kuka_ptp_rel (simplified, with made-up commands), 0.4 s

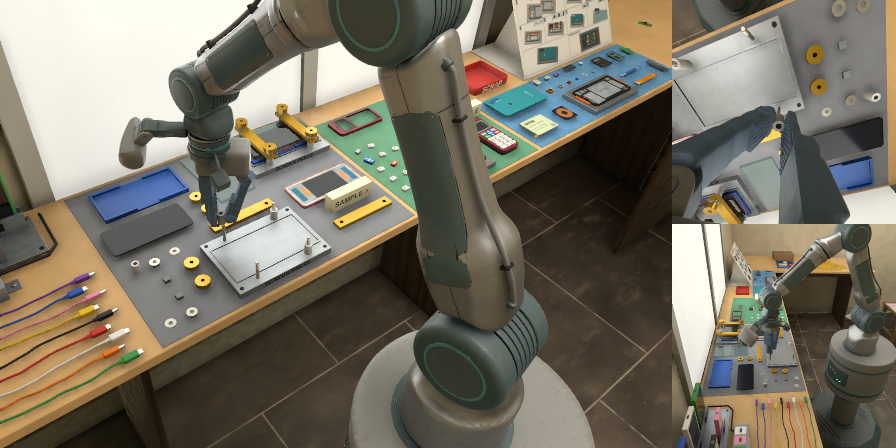R joints 12 21 111 0 48 47, 508 -105 76, 0 1 -100, 86 51 0, 13. Torso joints 38. Base. Camera 22 474 760, 30 -67 -68, -88 -47 6

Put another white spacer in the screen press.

PTP_REL {A1 0.51, A2 -0.04, A3 0.28, A4 0.21, A5 -0.58, A6 -0.20}
GRIP(7.2)
